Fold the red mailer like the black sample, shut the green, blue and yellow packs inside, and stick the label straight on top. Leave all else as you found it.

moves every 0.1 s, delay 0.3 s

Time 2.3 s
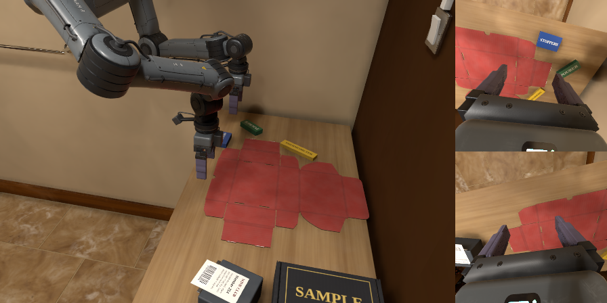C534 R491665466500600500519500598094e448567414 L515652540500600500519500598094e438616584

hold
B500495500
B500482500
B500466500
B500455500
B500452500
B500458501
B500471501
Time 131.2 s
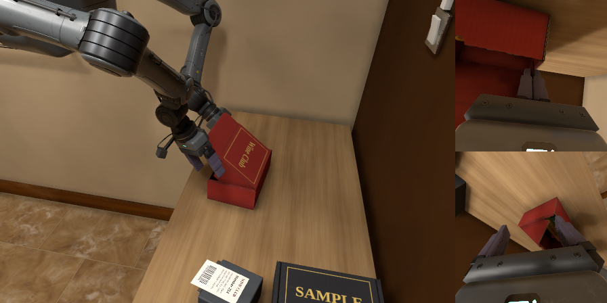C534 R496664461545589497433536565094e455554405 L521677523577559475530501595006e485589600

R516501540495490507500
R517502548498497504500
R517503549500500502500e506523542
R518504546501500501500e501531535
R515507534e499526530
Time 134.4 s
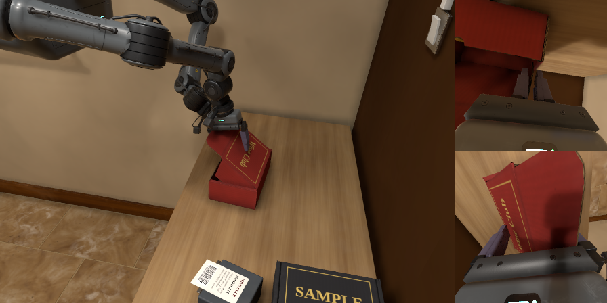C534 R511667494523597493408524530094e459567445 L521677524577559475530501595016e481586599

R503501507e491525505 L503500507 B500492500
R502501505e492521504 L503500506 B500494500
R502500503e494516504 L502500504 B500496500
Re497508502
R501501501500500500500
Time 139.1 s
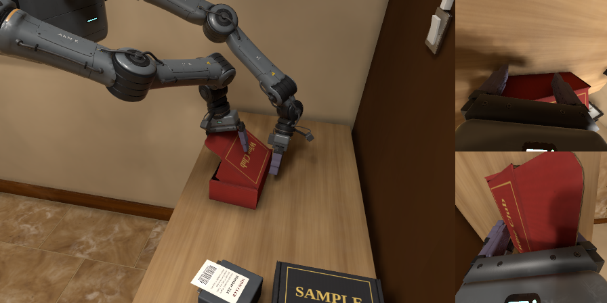C534 R511669494531595490410533528094e450583441 L549692499483591462475459412090e499580542

R514508493494501483500e496508498
R518505492494501482500e497506499
R521503490494501482500
R523500489494501482500
R519497491494501483500
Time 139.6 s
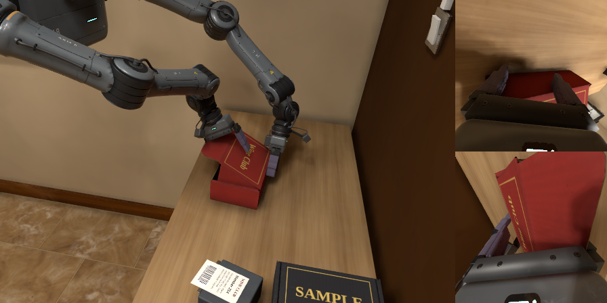C534 R514672494555582484421557523094e449587438 L547692497485591462475459412090e499579544

R504490498497501492500
R487483504501501503500
R474477508504501512500
R467474512506500517500e494512486
R469472512508500521500e492513498
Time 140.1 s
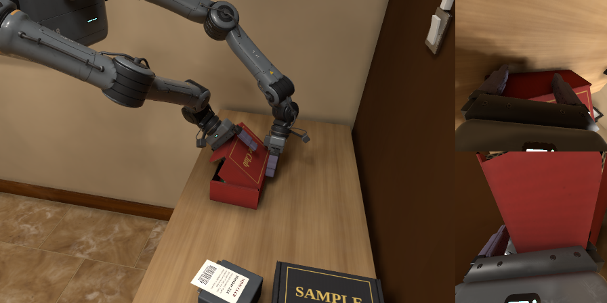C534 R522671491574563477440578518094e449587439 L546693498484591462476459412090e499579544

R476473509508500523500e496506509
R486476506507499521500e513475511
R493478503506500519500e526446507
R500477498505501519500e524441505
R511476494505501520500e516449511
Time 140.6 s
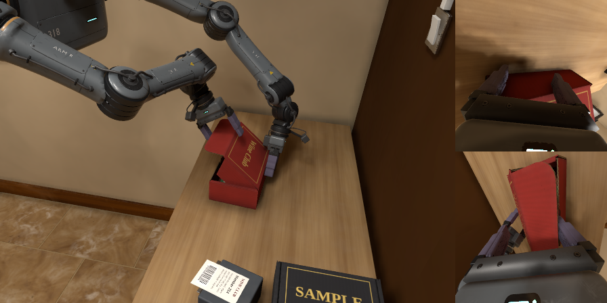C534 R507657496550585485418552525094e447591435 L546693498483591462476459412090e499579544

R518476492506500519500
R513484495505500511500
hold
hold
hold
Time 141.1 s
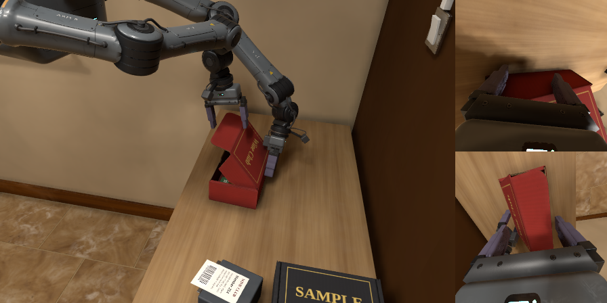C534 R510644494517598495406518528094e456566440 L546693498483591462476459412090e499579544

hold
hold
R500500498 L500500498 B500501501
R500500494500501501500 L499500492500501500500 B500502504
R498500489500502501500e502496490 L497500486500502500500 B501504509
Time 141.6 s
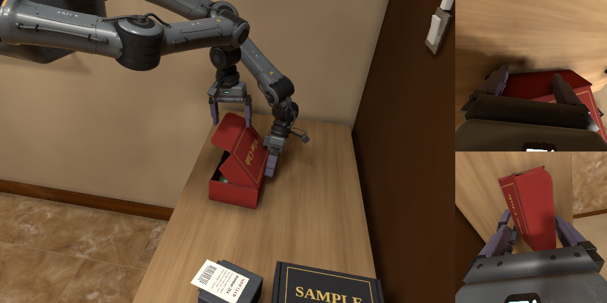C534 R511643494514599496405514529094e456565441 L546693498483591462476459412090e499579544

R496500483500503500500e503496482 L496500480500503500500 B501507513
R496499479500503500500e502496476 L496500476500503500500 B501509516
R495500477500504500500e501497474 L495500472500503500500 B501510518
R494500475500504500500e500498472 L494500470500504500500 B501510520
R494500474500504500500e500498473 L494500469500504500500 B501510520
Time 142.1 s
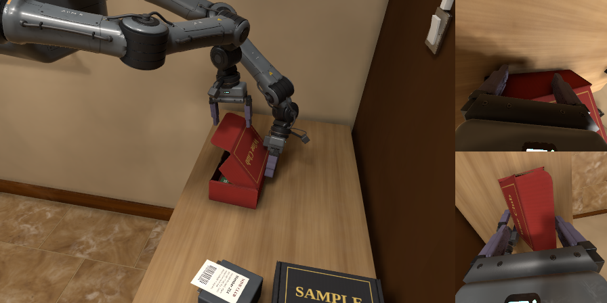C534 R511643494513599496405514529094e459564439 L546693498483591462475459412090e498580544

R494500475500504500500e500497475 L494501470500504500500 B501510519
R495500477500504500500 L495500473500504500500 B501509518
R496500480500503500500 L496500477500503500500 B501508516
R497500485500502500500 L498500481500502499500 B500506512
R498500490 L498500488 B500504508
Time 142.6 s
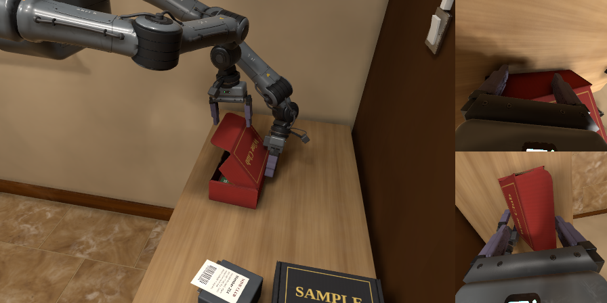C534 R511643494514599496405514529094e467562435 L546693498483591462475459412090e494583543

L499500494500501500500
R500500499
hold
hold
hold
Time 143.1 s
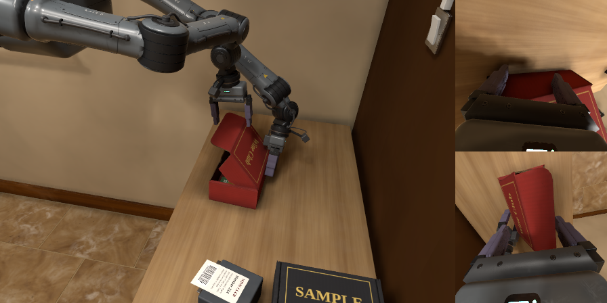C534 R511643494514599496405514529094e470563433 L546693498484591462475459412090e491585541

hold
hold
R507511498500499499480e501496502 L499501502500498500500
R512521496499498499500e501495505 L498500504500497500500
R506523498e500500505 L498499504
R498523501
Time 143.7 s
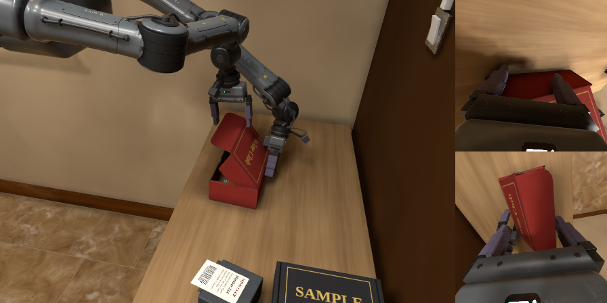C534 R511643494514599496405514529094e470563433 L546693498483591462475459412090e491586541

R494525502500500499500
R494525501
R495525501 L499501500
R497525501
R503525499
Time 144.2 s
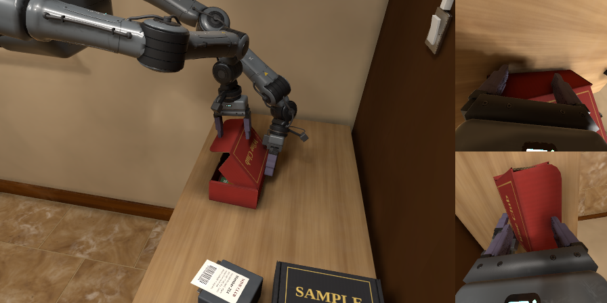C534 R512655494514599496405515526074e470565436 L545693499485591462477459412090e493584544

R509523497
R512520496500500500500
R512518496500500501500
R507516497500500502500
R502515499
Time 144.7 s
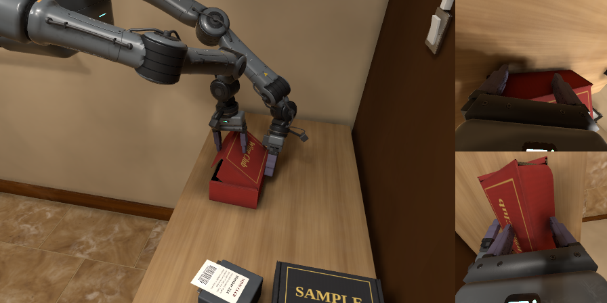C534 R512669494514599496405515526074e468572438 L545693499485591462477459412090e492584544

R499516500501501501500
R497516500501501502500 L499500500
R497513500
hold
R498509500502500504500
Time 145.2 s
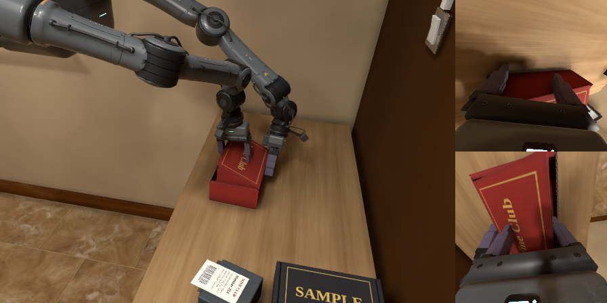C534 R515676493512599496404513526077e467576443 L546693499485591462478459411090e492584544

R498508499502500505506
R497508500502500505500
hold
hold
R497507500502500506516
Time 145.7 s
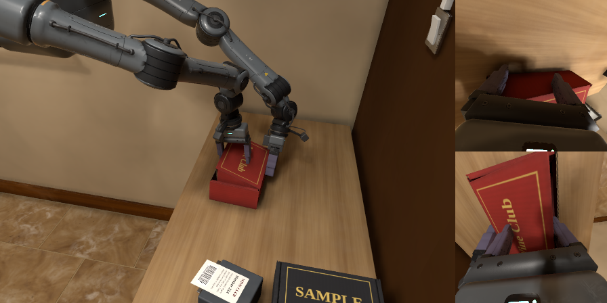C534 R515678493514599496405515526078e466577443 L546693499485591462478459411090e492584544

R496508500
R495508500
R495508500
R497503500
R497502500501500503500
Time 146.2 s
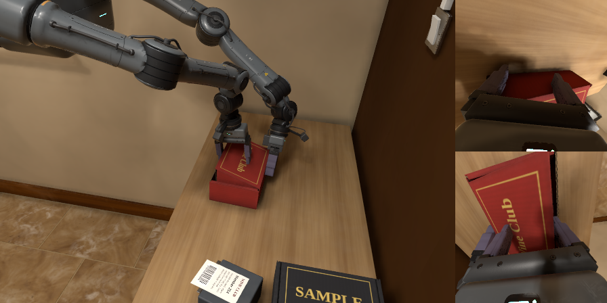C534 R514679493513599496404514526089e466577443 L546693499485591462478459411090e492584544

R496502501
R495503501501500502500
R495503501501500502500
R495501501
R494492501
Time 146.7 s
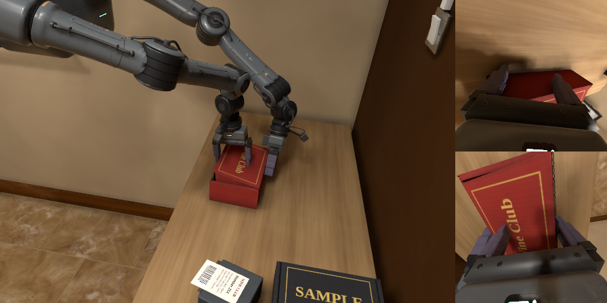C534 R513680494510599497404511526094e466578444 L546693499484591462477459412090e492584544

R493484502501500502500
R487485504e504490491
R479494506500500502500e501497493
R480509506500500502500e497507498
R488520504e496512504
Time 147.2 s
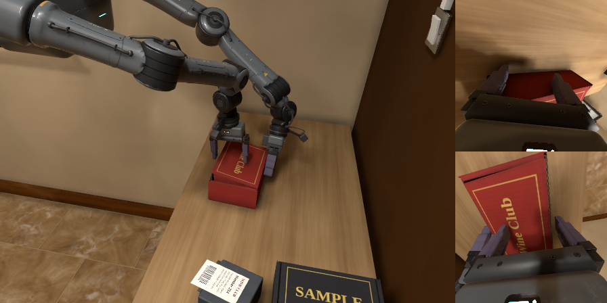C534 R510676494509600498404509527094e466577441 L545693499484591462477459412090e492584544

R495518502
R499512501
R499509501
R499506501 L501497500
R500495500 L506478499
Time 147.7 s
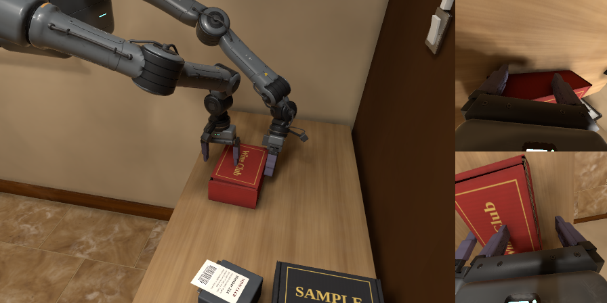C534 R503681496507600498404507527094e466579440 L545693499484591462477459412090e493584544

R500483500 L510457498
R502476500 L509445499
R501477500 L503447499
R499486500 L499468500
hold
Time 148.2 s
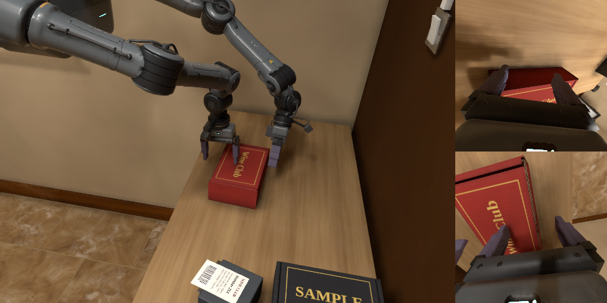C534 R503678496507600498404507527094e466579440 L548680498485591462477459412090e497576549

hold
L499501500
hold
hold
hold
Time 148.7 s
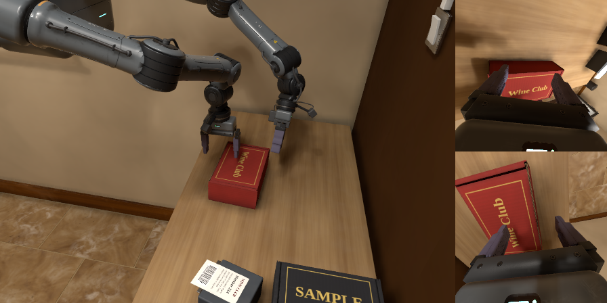C534 R503673496507600498404507527094e467575438 L548669498484591462477459412090e500564557

hold
R500501501
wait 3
R495500481507497497460 L494494503507500497460
R489499462514494494460 L488488506514500494460
R485498450517494493460e473500406 L485485504516500493460
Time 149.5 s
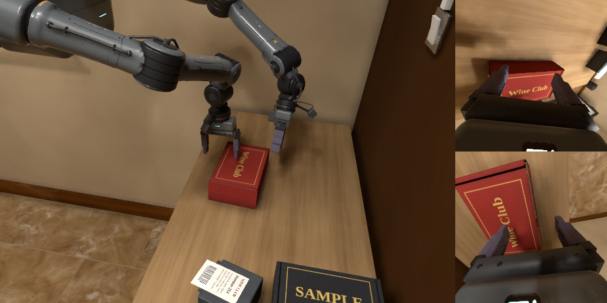C534 R503673496507600498404507526094e467576438 L548669498484591462477459412090e500564557

R484497454519493493500e462499412 L484486507517500493500
R484497456519493493460e453499420 L485485510517500492462
R484497454518493493460 L485485508516500493500
R484497453518493493470 L490490505510500496500
R484497454518493493500 L497496502504500499500
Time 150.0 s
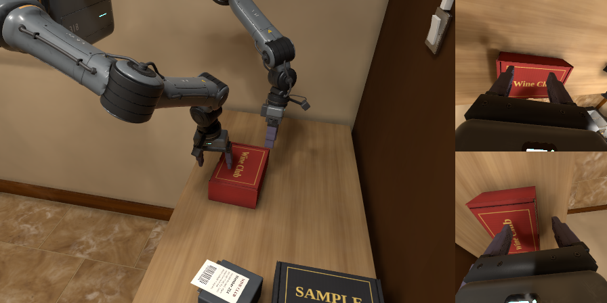C534 R498672478515596523402510519074e457576401 L542663501493599484475483405060e502554558

R484496455517493492500 L500500501
R485496453516494491500e451493470
R485497453510497487500e451492475 L500501499500500500500
R485498454502501483500e451492479
R485500457496505481500e451492483 L499500501
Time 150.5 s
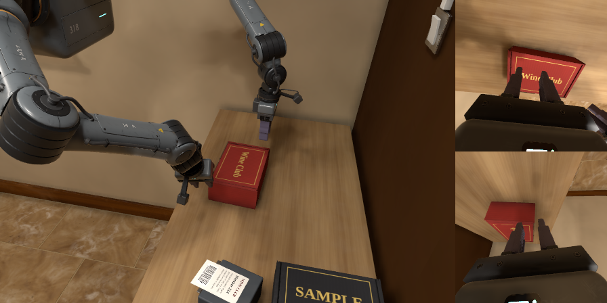C534 R490670452521581555402518511030e428575370 L538659503500600500474500403037e502548554

R487499460493507479500e454494488
R488498462492508479500
R488498462491508479500
R488498462491508479500
R488497461492508479500
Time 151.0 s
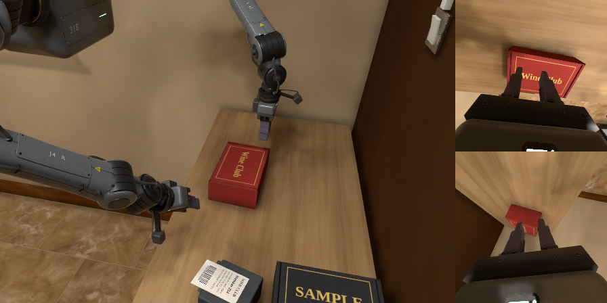C534 R483669427547568557413548514030e402571358 L538659503500600500474500403037e502548554

R489498462492508479500
R490500465491508479500
R495505473491508479500
R501512480492508478500
R507518487492508478500e519551522
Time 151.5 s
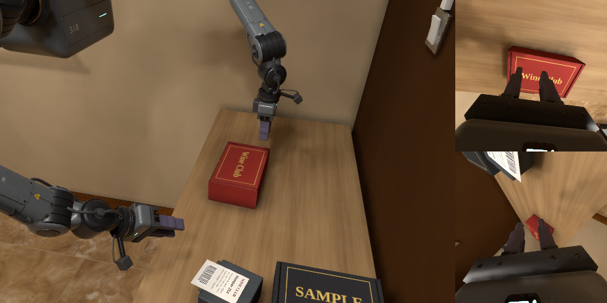C534 R477668406578550539441580515030e386570357 L538659503500600500474500403037e502548554

R510522493492508479500
R512522496492507480500
R511522498493507480500e506563552
R507516499495506486500e501548545
hold
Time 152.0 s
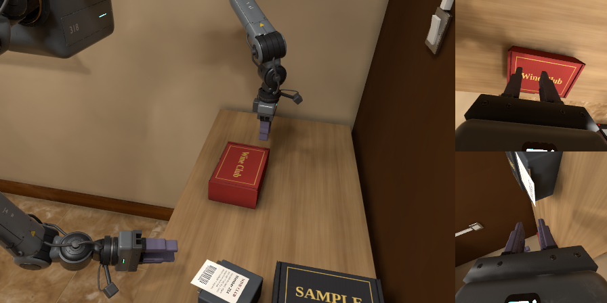C534 R477675395596519520480598506030e391592366 L538659503500600500474500403037e502548554

R502501498
hold
hold
hold
hold
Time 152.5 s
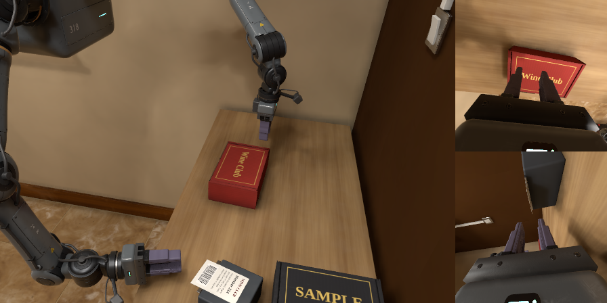C534 R480681394599500513500600500030e392611382 L538659503500600500474500403037e502548554

R501500501
hold
hold
hold
R511501493e501505504
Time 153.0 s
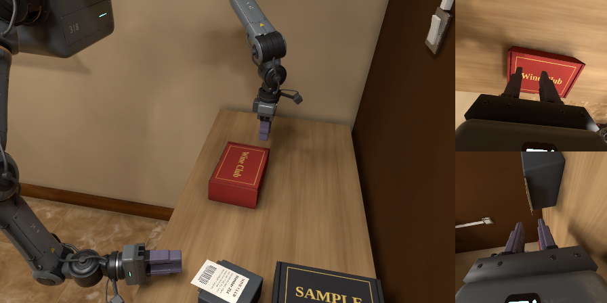C534 R480681394599501512499600500030e392611382 L538659503500600500474500403037e502548554

R522502487e505508507
R523502487
R519501489500500500500
R516500490
R515500491
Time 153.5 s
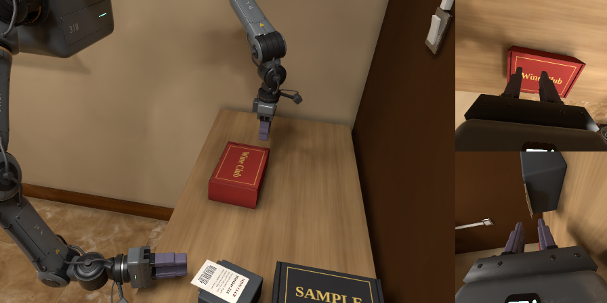C534 R485682392599500513500600500030e393612384 L538659503500600500474500403037e502548554

R510500494
hold
hold
hold
hold
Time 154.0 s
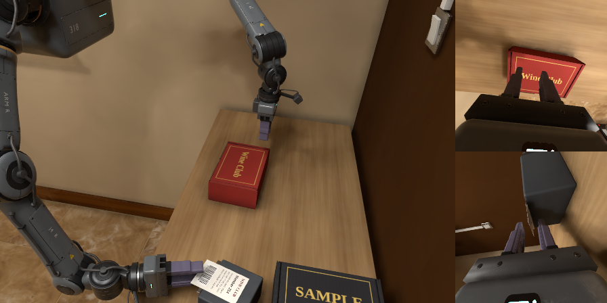C534 R494682387599500513500600500030e397614387 L538659503500600500474500403037e502548554

hold
hold
R499500499
hold
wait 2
R500500500500500500470
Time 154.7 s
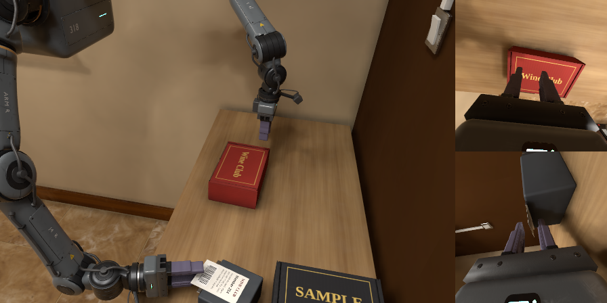C534 R494682387599500513500600500030e397614387 L538659503500600500474500403037e502548554

hold
hold
hold
hold
hold
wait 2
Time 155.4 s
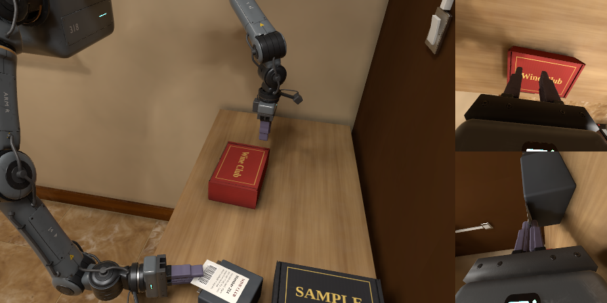C534 R494682387599500513500600500000e397614387 L538659503500600500474500403037e502548554

R497494502
R493486504
R489480506
R488477507
R488473511
R488471517
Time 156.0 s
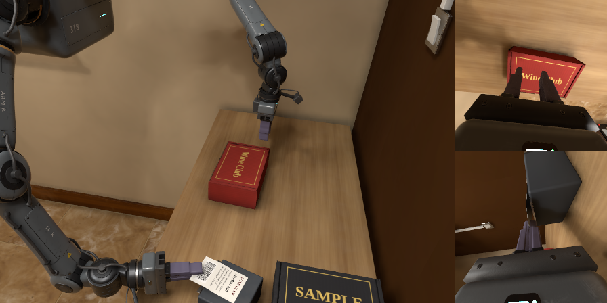C534 R492679388599500512500600500000e396611383 L538659503500600500474500403037e502548554

R496479530500498499500e499486489
R506489544500497499500
R513496552500496500500 L501500501
R513500553500496500500
R513500552500496500500
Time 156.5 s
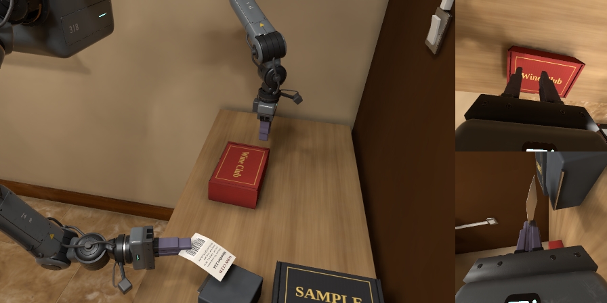C534 R486666396599500513500600500000e391599371 L538659503500600500474500403037e502548554

R514500553500497500500e517515515
R515501553500497500500e519516518
R515501553500497500500e517516520
R514501552500496500500e516516521
R514501552500496500500e517515523
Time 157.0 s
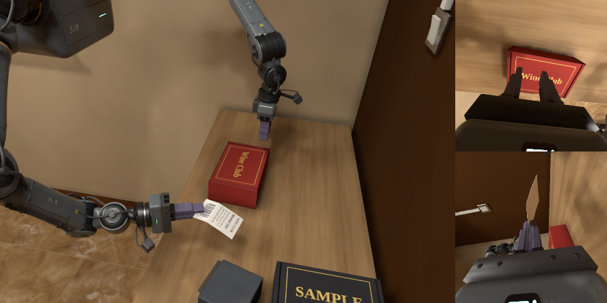C534 R493665425598500519500600500000e397606378 L538659503500600500474500403037e502548554

R514500552500497500500e517515525
R514500553500497500500e517515527
R514501553500497500500e517514529
R514501552500497500500e517512531
R514501552500496500500e516511532
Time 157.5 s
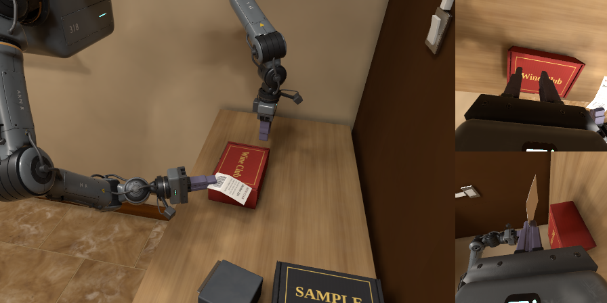C534 R500665455597500526500600500000e407614391 L538659503500600500474500403037e502548554

R514500552500496500500e516510534
R513501552500497501500e515509536
R513501549500497501500e514507536
R508500530
hold
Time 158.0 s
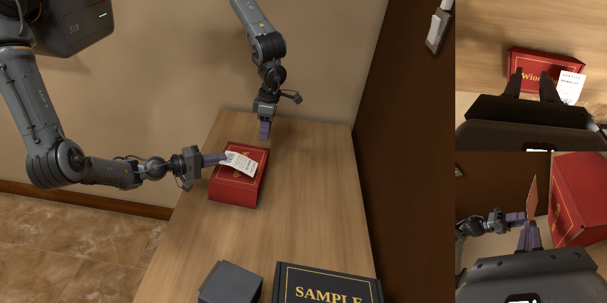C534 R507666484595499532501600500000e415622409 L538659503500600500474500403037e502548554

R499500498
hold
R500501501 L499502499
R501509503501499504500 L494510493
R501516504502499508500 L489520487
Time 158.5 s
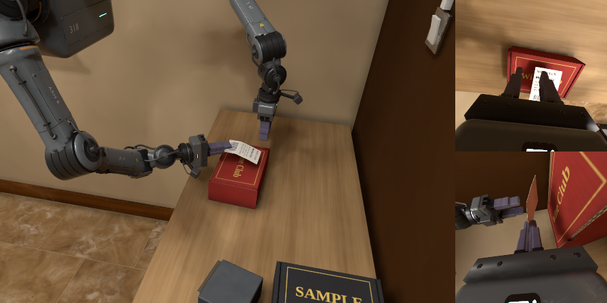C534 R510666498594500534500600500000e419623419 L538659503500600500474500403037e502548554

R501517502502500508500 L488524484
R500516501502500507500 L488524484
R500515500502500506500 L487524484
R500514500502500506500 L488525485
R499508500 L493524491
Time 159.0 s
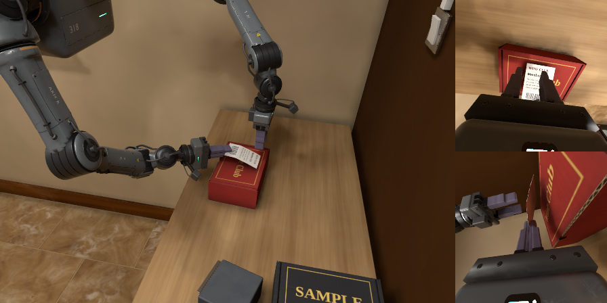C534 R510671499593508535491600502000e418624420 L534666498500600500474500403037e501554550

L498522497
L500518500
L500513500
L500507500
hold
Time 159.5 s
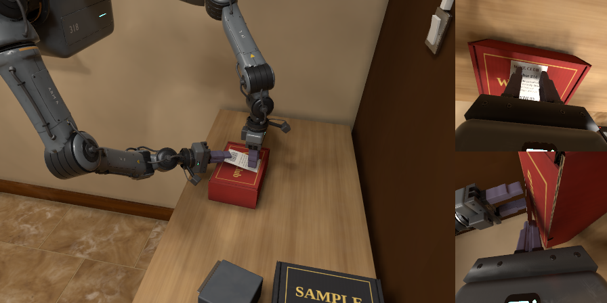C534 R510677499592514535483599504000e418624420 L530679492500600500474500403037e499564542

hold
R499500501500500500512
hold
hold
hold
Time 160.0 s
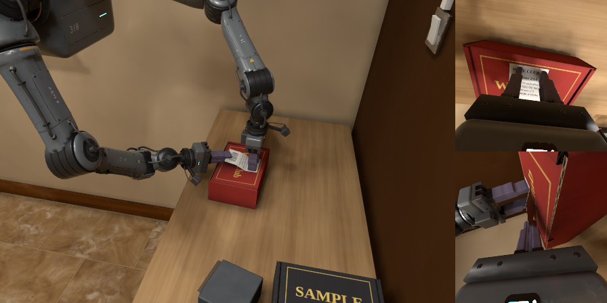C534 R511677499592514535483599504000e418624420 L530682492500600500474500403037e498565541

hold
hold
hold
hold
R490499502
